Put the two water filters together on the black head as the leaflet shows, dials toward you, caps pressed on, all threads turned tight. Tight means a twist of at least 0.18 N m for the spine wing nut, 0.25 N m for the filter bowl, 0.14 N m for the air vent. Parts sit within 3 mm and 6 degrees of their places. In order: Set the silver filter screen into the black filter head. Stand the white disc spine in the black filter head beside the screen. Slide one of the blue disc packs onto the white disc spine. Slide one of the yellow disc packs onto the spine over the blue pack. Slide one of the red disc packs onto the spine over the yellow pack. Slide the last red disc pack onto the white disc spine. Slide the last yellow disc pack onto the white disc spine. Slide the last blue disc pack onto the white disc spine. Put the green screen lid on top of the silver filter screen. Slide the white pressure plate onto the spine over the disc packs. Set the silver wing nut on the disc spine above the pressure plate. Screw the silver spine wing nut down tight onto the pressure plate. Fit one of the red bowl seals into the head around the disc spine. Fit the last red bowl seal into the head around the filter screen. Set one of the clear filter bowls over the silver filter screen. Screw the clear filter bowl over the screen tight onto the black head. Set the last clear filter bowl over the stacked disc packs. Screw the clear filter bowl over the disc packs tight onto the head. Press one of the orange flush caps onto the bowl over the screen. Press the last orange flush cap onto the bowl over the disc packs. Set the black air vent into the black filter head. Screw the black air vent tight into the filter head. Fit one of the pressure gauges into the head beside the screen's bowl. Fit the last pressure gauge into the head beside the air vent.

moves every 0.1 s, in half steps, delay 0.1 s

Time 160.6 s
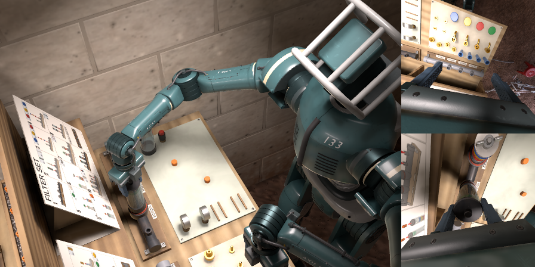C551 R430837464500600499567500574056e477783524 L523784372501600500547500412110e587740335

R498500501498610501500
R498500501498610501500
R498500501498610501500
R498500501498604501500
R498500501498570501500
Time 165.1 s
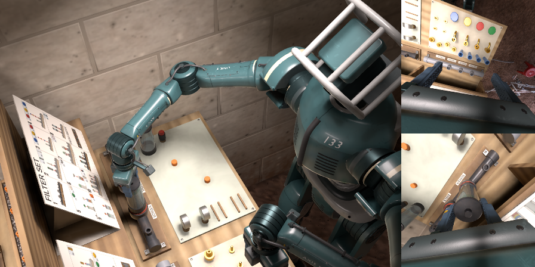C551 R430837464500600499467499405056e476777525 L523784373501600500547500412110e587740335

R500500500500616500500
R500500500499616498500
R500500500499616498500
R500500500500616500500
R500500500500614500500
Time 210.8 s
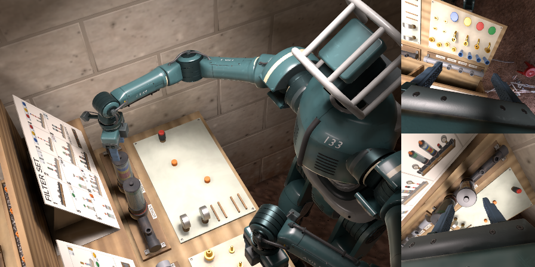C551 R419822492500600498507502600065e480776537 L523784372501600500547500412110e587740335

R562546547502464499500
R565558548500464500500
R565560548500464500500
R565562548499462498500
R564562546499462498500
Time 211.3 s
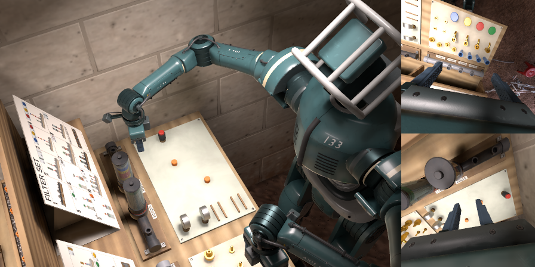C551 R435835504500600499476501597035e490777555 L523784373501600500547500412110e587740335

R564562546500464500500
R564560546502464499500
R562560547502464499500
R558570543499468498500
R548580536499474498500
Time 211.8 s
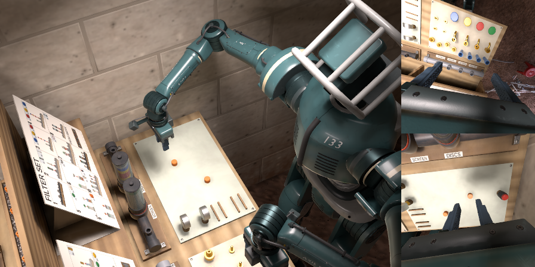C551 R452851516500600499445501584035e501773568 L523784373501600500547500412110e587740335

R529594522500482500500
R511596509
R503580501
R500556500
R500530500
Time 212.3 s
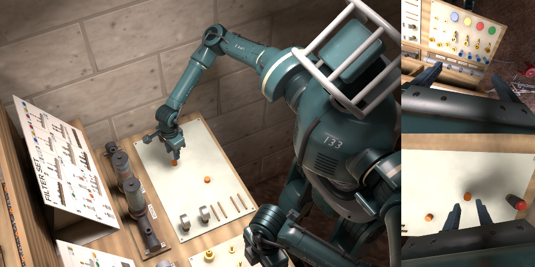C551 R457873520500600499437501578035e502777568 L523784373501600500547500412110e587740335

hold
hold
hold
hold
R499518498
R499534498e488514486
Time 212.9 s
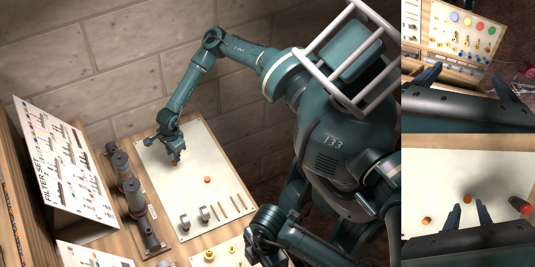C551 R457876520500600499437501578035e502779567 L523784373501600500547500412110e587740335

R499540498
R497532499
R503520501
R501508502
hold
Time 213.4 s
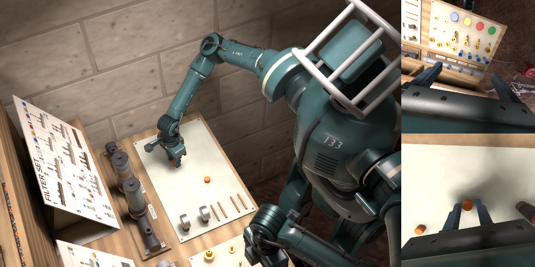C551 R457883520500600499437501578035e500783564 L523784373501600500547500412110e587741335

R499500498500500500466
hold
hold
hold
hold
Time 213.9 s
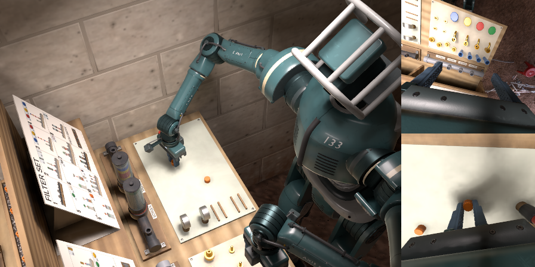C551 R457884520500600499437501578021e500783564 L523784373501600500547500412110e587741335

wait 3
R501470502
R500438500
R496410493
R491398482
R481396464
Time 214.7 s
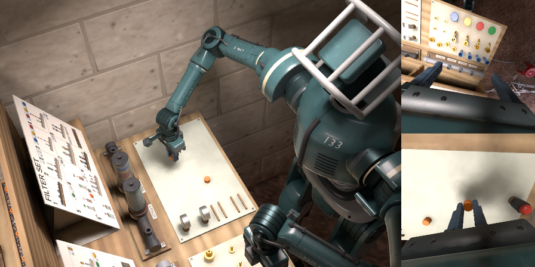C551 R457873519500600499437501578021e501778567 L523784373501600500547500412110e587741335

R475408447
R465422429
R459430419
R457436416
R458438415
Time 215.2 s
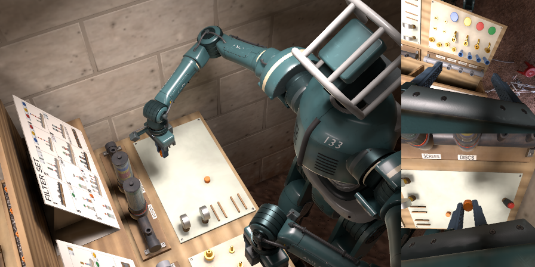C551 R449849505500600499437501578021e496777563 L523784373501600500547500412110e587741335

R457438413
R457440413
R455438414
R455438414e454488416
R458438415
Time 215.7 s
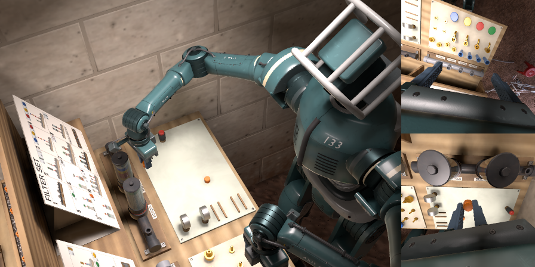C551 R438833482501600499437501578021e484780544 L523784373501600500547500412110e587741335

R460444418
R469476439
R481510464
R493518486
hold
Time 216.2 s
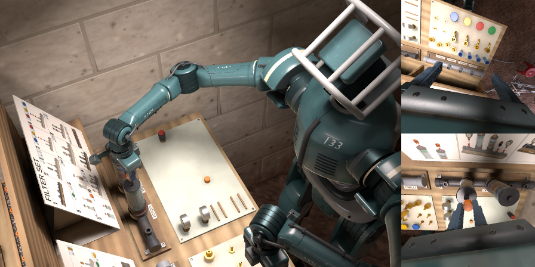C551 R430824465501600499437501577021e476777525 L523784372501600500547500412110e587741335

hold
hold
R498514501
R499526503
R501530502
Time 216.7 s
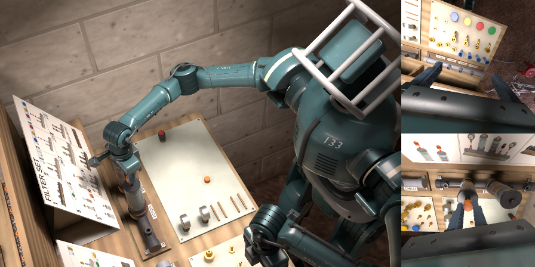C551 R430825464500600499437501577021e476778525 L523784373500600500547500412110e587741335

R500524500
R500524500
R499532503
R499542503
R498548504
